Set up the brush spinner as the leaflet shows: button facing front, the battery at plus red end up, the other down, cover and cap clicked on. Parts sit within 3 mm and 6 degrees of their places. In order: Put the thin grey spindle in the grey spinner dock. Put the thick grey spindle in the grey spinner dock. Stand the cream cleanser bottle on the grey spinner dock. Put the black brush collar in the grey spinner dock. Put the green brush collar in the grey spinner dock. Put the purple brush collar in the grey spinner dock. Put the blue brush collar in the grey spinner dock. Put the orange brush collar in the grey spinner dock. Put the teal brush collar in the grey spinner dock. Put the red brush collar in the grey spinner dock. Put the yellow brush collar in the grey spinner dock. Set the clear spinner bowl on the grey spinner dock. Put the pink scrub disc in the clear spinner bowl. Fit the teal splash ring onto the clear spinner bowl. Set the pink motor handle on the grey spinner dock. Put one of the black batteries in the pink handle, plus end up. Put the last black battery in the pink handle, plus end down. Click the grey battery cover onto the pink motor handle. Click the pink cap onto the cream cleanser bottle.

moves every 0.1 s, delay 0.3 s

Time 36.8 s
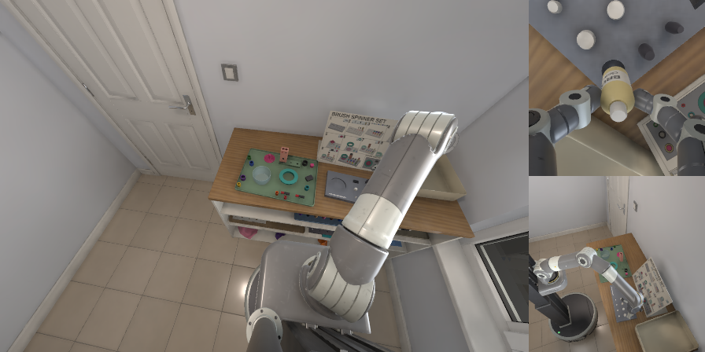C555 R668691376498600504451496587028t500474675i530595676m500525678r470595677e595572330

hold
hold
hold
R500501500
R500502499
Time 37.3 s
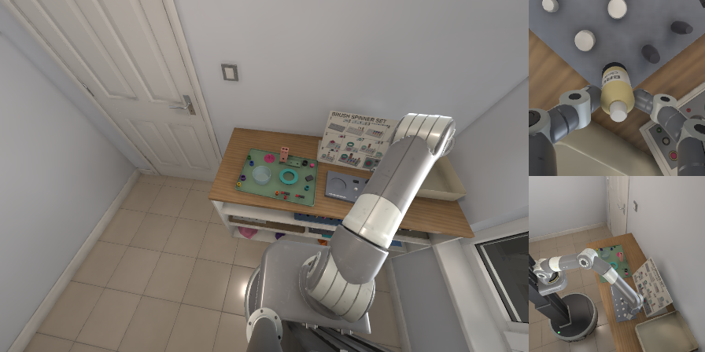C555 R668693376498600504451496587028t500474675i530595676m500525678r470595677e596573330

R500503499
R500503500
R500503500
R500504500
R500504500
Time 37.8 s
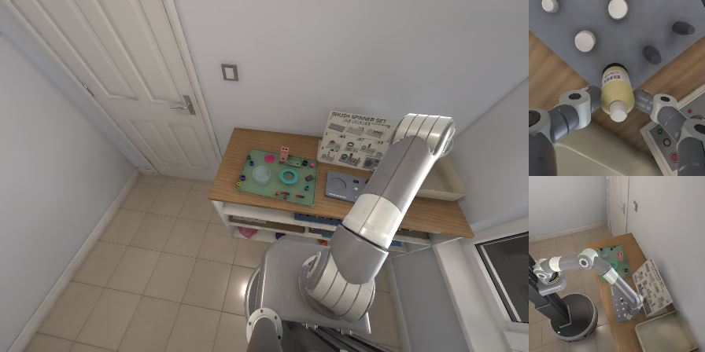C555 R668694376498600504451496587028t500474675i530595676m500525678r470595677e596574330

R500504500
R499504500
R499504500
R500503500
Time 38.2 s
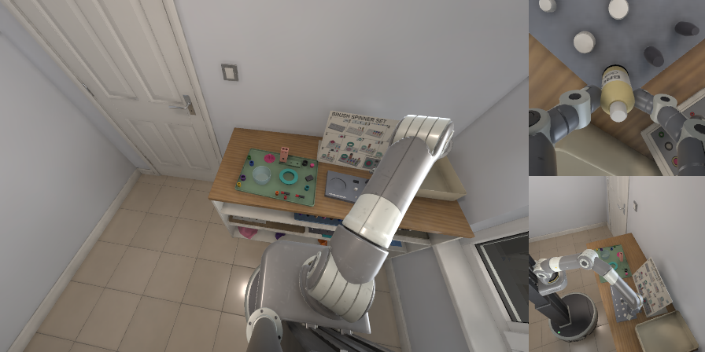C555 R668695376498600504451496587028t500474675i530595676m500525678r470595677e596575331

R500503500
R500502500
hold
hold
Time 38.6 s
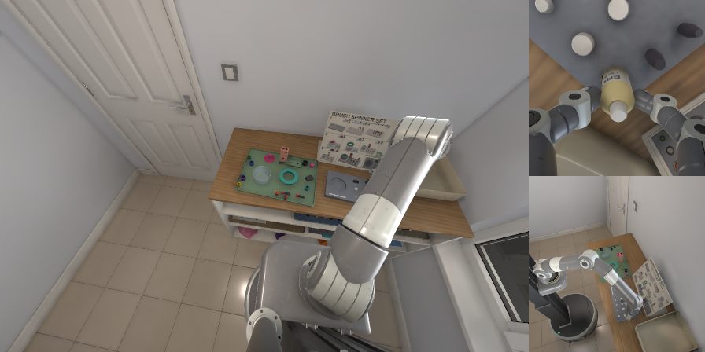C555 R668697376498600504451496587028t500474675i530595676m500525678r470595677e597576331

R500500500t500510497m500484495
Rt500503499m500495499
Rt500499500m500501500
Rt500498500m500502500
Rt500497500m500503500
Rt500496500m500504500
Rt500496500
Ri500510495r500510495
Rt500498500i500519489r500517491
